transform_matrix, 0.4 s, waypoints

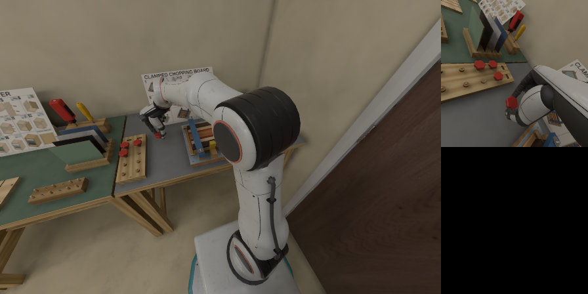R 642 244 102, 2 0 -100, 80 60 2, 17, tips 21 39 176, 21 92 178, 9 62 92, -14 58 82, -30 58 74. Base. Head -19 47. Camera 17 131 595, 65 -23 -73, -33 -94 0
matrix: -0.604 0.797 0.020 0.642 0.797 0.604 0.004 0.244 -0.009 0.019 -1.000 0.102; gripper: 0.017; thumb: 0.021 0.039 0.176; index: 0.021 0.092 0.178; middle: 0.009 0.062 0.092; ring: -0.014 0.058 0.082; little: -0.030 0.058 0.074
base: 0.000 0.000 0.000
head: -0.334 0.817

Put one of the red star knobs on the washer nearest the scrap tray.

matrix: -0.633 0.774 0.017 0.668 0.774 0.633 -0.007 0.147 -0.016 0.009 -1.000 0.114; gripper: 0.002; thumb: 0.022 0.051 0.174; index: 0.023 0.081 0.175; middle: 0.009 0.063 0.089; ring: -0.015 0.060 0.080; little: -0.030 0.059 0.072
